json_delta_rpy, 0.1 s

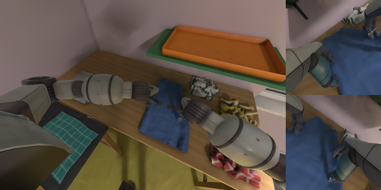R 589 -39 41, 0 1 -100, 100 0 0, 61, tips 21 17 153, 30 99 155, 6 99 155. L 592 158 40, 0 0 -100, -100 0 0, 62, tips 22 -17 153, 30 -99 155, 6 -99 155. Base. Head 26 52. Camera 195 33 631, 56 27 -78, 43 -90 0

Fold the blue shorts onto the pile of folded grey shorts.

{"right": {"position": {"x": 0.1, "y": -0.1, "z": -3.0}}, "left": {"position": {"x": 0.0, "y": 0.0, "z": -2.1}}}
